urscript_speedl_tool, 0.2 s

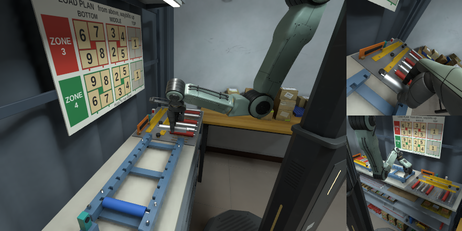R 7 410 759, -3 100 0, 17 1 99, 11, tips 20 35 148, 20 78 150, 8 52 78, -13 50 70. Base. Camera 1385, 1 41 91, 100 -2 0

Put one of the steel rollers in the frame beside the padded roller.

speedl(in_tool([0.103, -0.238, -0.046, 0.34, 0.10, -0.26]), a=5)
rq_move(255)
set_thumb([0.000, 0.000, 0.000])
set_index([0.000, 0.000, 0.000])
set_middle([0.000, 0.000, 0.000])
set_ring([0.000, 0.000, 0.000])
set_base([0.000, 0.000, 0.00])
